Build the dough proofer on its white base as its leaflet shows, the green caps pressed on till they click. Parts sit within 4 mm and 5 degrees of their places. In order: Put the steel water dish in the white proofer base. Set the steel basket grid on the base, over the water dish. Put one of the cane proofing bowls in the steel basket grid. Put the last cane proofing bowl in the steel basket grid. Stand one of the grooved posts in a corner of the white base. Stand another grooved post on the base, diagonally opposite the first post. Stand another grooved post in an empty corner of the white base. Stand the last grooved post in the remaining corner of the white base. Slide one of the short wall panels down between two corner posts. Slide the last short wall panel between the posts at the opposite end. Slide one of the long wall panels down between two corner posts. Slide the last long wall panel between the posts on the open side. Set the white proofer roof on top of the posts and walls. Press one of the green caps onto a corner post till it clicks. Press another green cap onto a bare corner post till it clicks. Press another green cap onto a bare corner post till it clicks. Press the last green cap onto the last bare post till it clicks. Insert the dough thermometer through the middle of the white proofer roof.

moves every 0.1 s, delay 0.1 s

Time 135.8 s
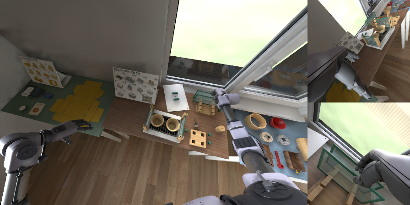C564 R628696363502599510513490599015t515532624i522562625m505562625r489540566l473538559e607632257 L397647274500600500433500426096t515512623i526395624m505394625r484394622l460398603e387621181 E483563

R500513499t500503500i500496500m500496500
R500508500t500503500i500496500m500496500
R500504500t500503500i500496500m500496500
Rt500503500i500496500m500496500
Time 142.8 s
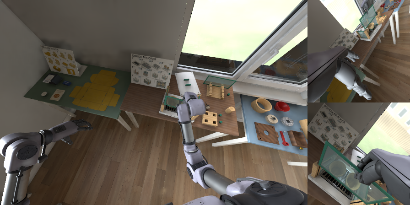C564 R551659332502599510516490598000t516541623i521554625m505552624r488543555l472540551e554653233 L397647274500600500433500426096t515512623i526395624m505394625r484394622l460398603e387621181 E483563

hold
hold
R499503500502500500500
R499505500504500500500
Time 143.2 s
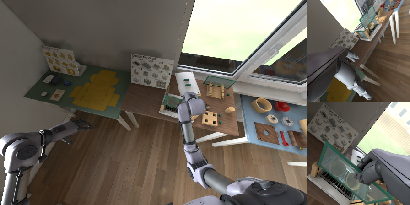C564 R551659332502599511516489598000t515541623i521554625m505552624r488543555l472540551e555653234 L397647274500600500433500426096t515512623i526395624m505394625r484394622l460398603e387621181 E483563

R499506499
R500504500502500500500
R500502501
R500501501
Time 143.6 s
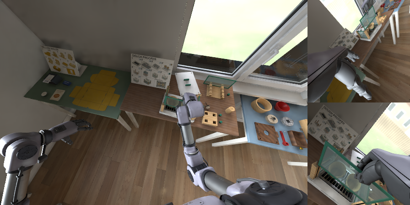C564 R551661332502599514516486598000t515541623i521554625m505552624r488543555l472540551e555654230 L397647274500600500433500426096t515512623i526395624m505394625r484394622l460398603e387621181 E483563

R500502500
R500503500
R500505500
R500505500
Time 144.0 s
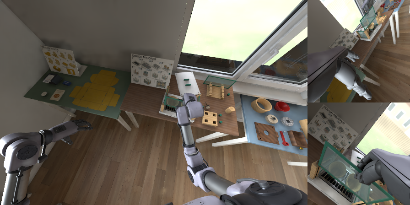C564 R551662332502599514516485598000t515541623i521554625m505552624r488543555l472540551e555654230 L397647274500600500433500426096t515512623i526395624m505394625r484394622l460398603e387621181 E483563

R500504500
hold
hold
hold
R500517500
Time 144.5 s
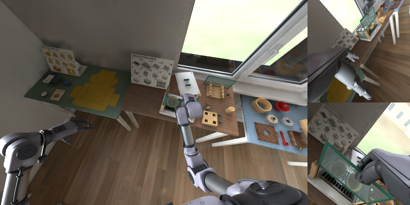C564 R551664332502599515516485598000t515541623i521554625m505552624r488543555l472540551e555654229 L397647274500600500433500426096t515512623i526395624m505394625r484394622l460398603e387621181 E483563

R500534500
R501548499
R501549500
R500548500500499499500
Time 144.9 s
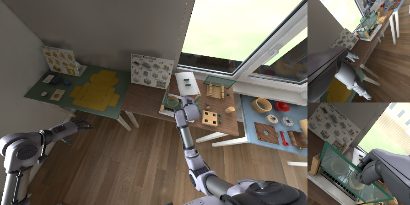C564 R551676332502599514516486598000t515541623i521554625m505552624r488543555l472540551e557654225 L397647274500600500433500426096t515512623i526395624m505394625r484394622l460398603e387621181 E483563

R500543500
R500531500
R500518500
R500507500
